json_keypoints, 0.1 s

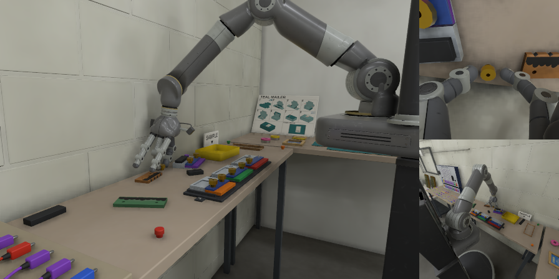R 647 312 827, 11 9 -99, -37 93 5, 34, tips 0 -30 176, 30 125 157, 0 27 178, -30 125 157. Base. Camera -129 963 1085, 64 -75 -17, -76 -65 1
{"arm": {"points": [633.6, 300.5, 945.6, 656.7, 286.7, 825.6, 636.8, 336.7, 828.1], "thumb": [0.0, -29.8, 175.9], "index": [30.3, 124.6, 157.1], "middle": [0.0, 27.4, 178.0], "ring": [-30.3, 124.5, 156.9]}, "base": [0.0, 0.0, 0.000]}

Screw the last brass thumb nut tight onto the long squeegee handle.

{"arm": {"points": [633.7, 300.4, 946.0, 655.9, 289.1, 826.1, 638.0, 334.2, 828.4], "thumb": [0.0, -25.8, 175.9], "index": [30.3, 124.6, 157.4], "middle": [0.0, 23.4, 177.9], "ring": [-30.3, 123.7, 157.2]}}
